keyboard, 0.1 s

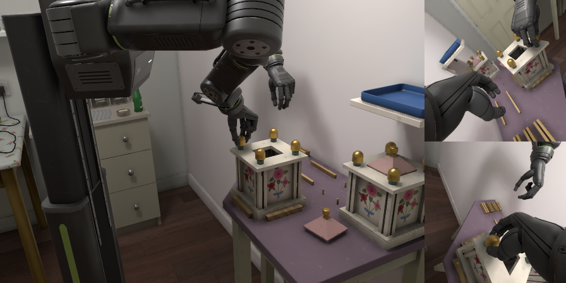R 53 377 928, 0 100 -2, 61 2 79, 17, tips 12 25 104, 20 55 104, 5 55 105, -8 36 47, -19 35 43. L 184 334 1099, 0 100 0, -37 0 93, 25, tips 12 -20 104, 20 -58 105, 5 -58 105, -8 -33 55, -18 -33 50. Base. Camera 555, -2 37 93, 100 6 0

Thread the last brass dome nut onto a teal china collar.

R> r1 e8 x15
